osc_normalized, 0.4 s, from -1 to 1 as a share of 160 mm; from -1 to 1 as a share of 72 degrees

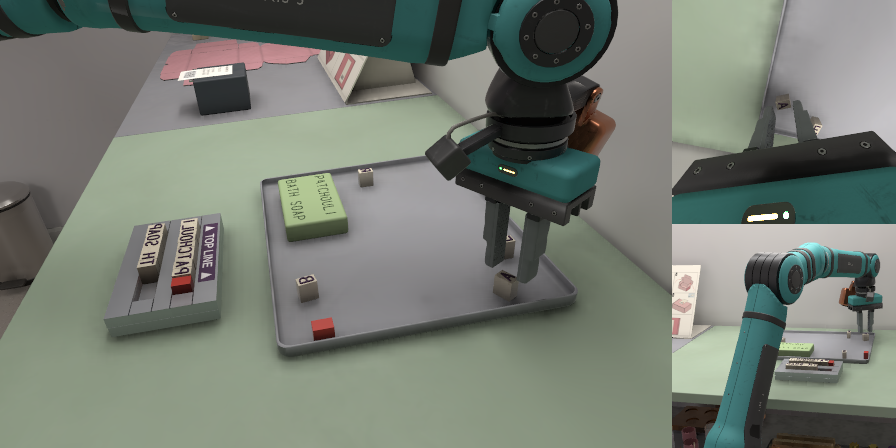R 888 -52 46, 0 0 -100, -69 73 0, 26. Camera 769 -464 349, -10 85 -52, 99 7 -8

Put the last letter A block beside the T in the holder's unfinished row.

[0.005, -0.002, -0.063, 0.007, 0.001, 0.000, 1.00]
